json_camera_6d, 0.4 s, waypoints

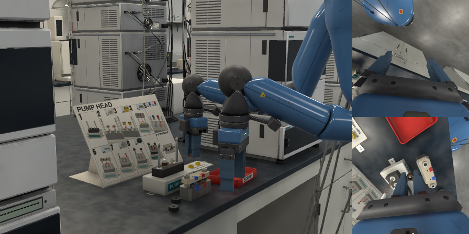R 56 118 1521, 0 98 18, 59 15 -79, 19. L 131 141 1050, 0 98 18, -36 17 -92, 94. Base. Camera 506, 0 -98 -18
{"right": {"position": [0.056, 0.118, 1.521], "rotation": [0.806, -0.104, 0.583, 0.592, 0.148, -0.792], "gripper": 0.019}, "left": {"position": [0.131, 0.141, 1.050], "rotation": [0.931, 0.063, -0.359, -0.365, 0.167, -0.916], "gripper": 0.094}, "base": [0.000, 0.000, 0.000]}

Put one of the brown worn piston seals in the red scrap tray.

{"right": {"position": [0.132, 0.138, 1.577], "rotation": [1.000, 0.002, -0.012, -0.012, 0.176, -0.984], "gripper": 0.000}, "left": {"position": [0.131, 0.141, 1.050], "rotation": [0.931, 0.064, -0.359, -0.365, 0.166, -0.916], "gripper": 0.094}, "base": [0.000, 0.000, 0.000]}
